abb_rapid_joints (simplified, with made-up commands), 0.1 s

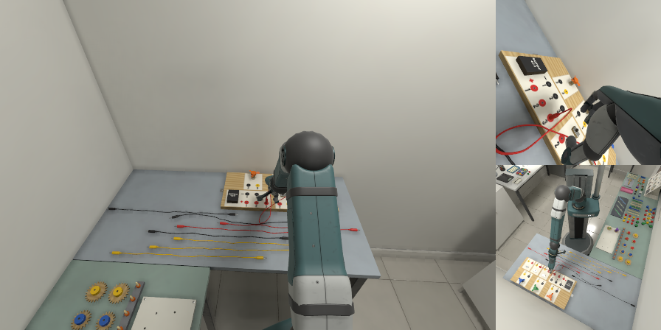R joints 22 46 102 -11 -15, 639 -224 120, 5 -19 -98, 98 -16 8, 34, tips 15 13 109, 15 81 110, 6 43 75. Torso joints 710. Base. Camera 20 141 873, 72 -29 -63, -37 -93 0
MoveAbsJ [21.7,46.4,102.2,-11.4,-15.5], v10, fine, tool0;
g_MoveTo 34.1;
Set_thumb [15.3,12.9,109.4];
Set_index [15.2,80.8,110.2];
Set_middle [5.7,43.2,74.8];
Set_torso [710.0];
Set_base [0.0,0.0,0.0];

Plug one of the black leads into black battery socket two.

MoveAbsJ [27.0,43.8,105.3,-8.3,-10.9], v300, fine, tool0;
g_MoveTo 34.6;
Set_thumb [15.2,12.9,109.4];
Set_index [15.2,80.9,110.2];
Set_middle [6.2,43.3,74.5];
Set_base [0.1,0.0,0.0];
